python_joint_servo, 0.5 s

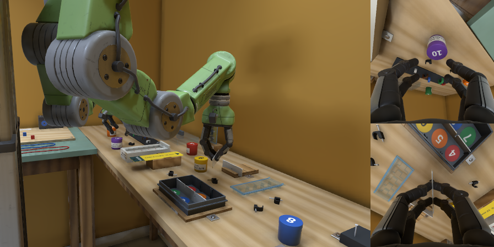R joints -27 -12 58 69 115 154 7, 439 -11 90, 0 0 -100, -70 71 0, 0, tips 19 -5 146, 18 7 146, -18 7 146, -18 -5 146. L joints 59 -45 53 105 156 105 39, 292 470 79, 35 29 -89, -63 78 0, 55, tips 18 36 147, 18 -35 146, -18 -35 146, -18 35 146. Torso joints 714. Base. Camera -37 -668 333, 48 86 -19, 88 -48 4
right.servo_j([-0.479, -0.208, 1.011, 1.210, 1.998, 2.693, 0.130])
right.gripper.move(0.000)
right.move_thumb(0.019, -0.005, 0.146)
right.move_index(0.018, 0.007, 0.146)
right.move_middle(-0.018, 0.007, 0.146)
right.move_ring(-0.018, -0.005, 0.146)
left.servo_j([1.025, -0.789, 0.924, 1.831, 2.716, 1.837, 0.676])
left.gripper.move(0.055)
left.move_thumb(0.018, 0.036, 0.147)
left.move_index(0.018, -0.035, 0.146)
left.move_middle(-0.018, -0.035, 0.146)
left.move_ring(-0.018, 0.035, 0.146)
torso.move(0.714)
base.move(0.000, 0.000, 0.000)

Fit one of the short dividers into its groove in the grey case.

right.servo_j([-0.510, -0.450, 1.067, 1.434, 1.869, 2.839, 0.405])
right.move_thumb(0.019, 0.016, 0.133)
right.move_index(0.018, -0.024, 0.127)
right.move_middle(-0.018, -0.022, 0.128)
right.move_ring(-0.018, 0.026, 0.126)
left.servo_j([1.024, -0.789, 0.924, 1.831, 2.716, 1.837, 0.677])
left.move_thumb(0.018, 0.035, 0.146)
left.move_index(0.018, -0.036, 0.146)
left.move_middle(-0.018, -0.036, 0.146)
left.move_ring(-0.018, 0.036, 0.146)
